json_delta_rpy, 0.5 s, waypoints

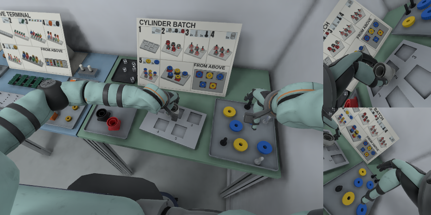R 369 -398 203, 0 0 -100, 100 0 0, 81, tips 13 -10 103, 20 89 104, 5 90 105. L 454 -153 71, 0 1 -100, -92 40 1, 40, tips 13 -14 105, 17 -68 105, 3 -65 105. Base. Camera 74 -198 661, 54 12 -83, 11 -99 -8

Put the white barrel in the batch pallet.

{"right": {"position": {"x": 0.1, "y": 0.5, "z": 0.5}, "rotation": {"roll": 0.1, "pitch": -0.1, "yaw": 0.0}, "thumb": {"thumb_x": -0.1, "thumb_y": 0.0, "thumb_z": 0.0}, "index": {"index_x": 0.1, "index_y": 0.1, "index_z": 0.0}, "middle": {"middle_x": -0.4, "middle_y": 0.0, "middle_z": 0.0}}, "left": {"position": {"x": -11.0, "y": -83.7, "z": -6.0}, "rotation": {"roll": -0.6, "pitch": -0.2, "yaw": -8.8}, "grip": 0.32, "thumb": {"thumb_x": 3.6, "thumb_y": -39.8, "thumb_z": -15.2}, "index": {"index_x": -0.6, "index_y": 27.9, "index_z": -7.9}, "middle": {"middle_x": 1.0, "middle_y": 14.5, "middle_z": -4.0}}}
